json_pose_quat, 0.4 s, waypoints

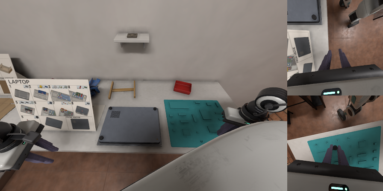R 161 -471 881, -1 -1 -100, 71 70 -1, 20. L 382 269 913, 0 1 -100, -96 29 0, 31. Base. Head -24 47. Camera 142 -32 1368, 62 -28 -73, -41 -91 0
{"right": {"position": [0.161, -0.471, 0.881], "rotation": [0.002, -0.385, -0.923, 0.004], "gripper": 0.020}, "left": {"position": [0.382, 0.269, 0.913], "rotation": [0.001, -0.597, 0.803, 0.002], "gripper": 0.031}, "base": [0.000, 0.000, 0.000], "head": [-0.420, 0.819]}

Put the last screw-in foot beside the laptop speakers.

{"right": {"position": [0.245, -0.381, 0.884], "rotation": [-0.001, -0.042, -0.999, 0.002], "gripper": 0.015}, "left": {"position": [0.391, 0.208, 0.908], "rotation": [0.002, -0.612, 0.791, 0.003], "gripper": 0.032}}
